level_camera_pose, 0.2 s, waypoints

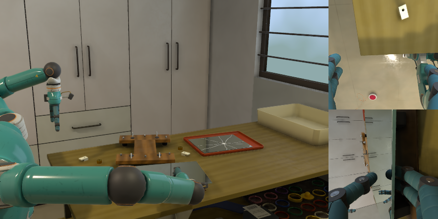R 41 587 1201, -18 31 93, 8 95 -30, 18, tips 0 -18 145, 12 17 147, -12 16 147. L -479 469 1541, -1 100 0, 35 0 -94, 126, tips 0 75 145, 12 -74 147, -12 -74 147. Base. Camera 640, 0 26 97, 100 0 0
R510647550482531593508595470018t500500500i500500500m500500500 L380617635499600500535500406126t500500500i500500500m500500500 B500500500

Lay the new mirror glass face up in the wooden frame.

R510647550482531593508595470016t500502500i500498500m500498500
